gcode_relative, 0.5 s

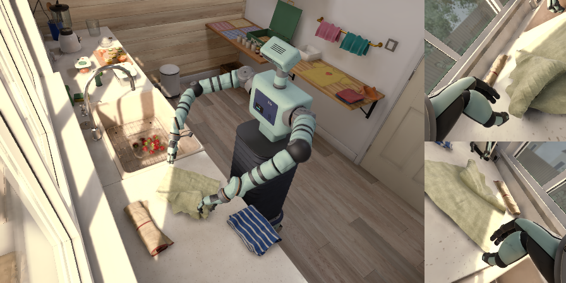R 576 -92 961, 0 0 -100, 74 68 0, 27, tips 13 20 105, 18 59 106, 4 59 106. L 581 288 993, 15 -5 -99, -93 34 -15, 29, tips 13 -18 104, 17 -60 105, 3 -60 105. Base. Camera 968 901 2063, -40 -63 -67, -87 49 6

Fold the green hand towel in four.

T1 G91 G1 X12.1 Y10.0 Z-3.9 A0.0 B-0.2 C-0.9 S26.9
T2 G91 G1 X-62.8 Y-42.2 Z-2.1 A1.3 B3.8 C12.0 S27.0
T2 M100 (thumb) 0.1 0.7 0.6
T2 M100 (index) 0.0 -0.7 0.5
T2 M100 (middle) 0.0 0.3 0.5
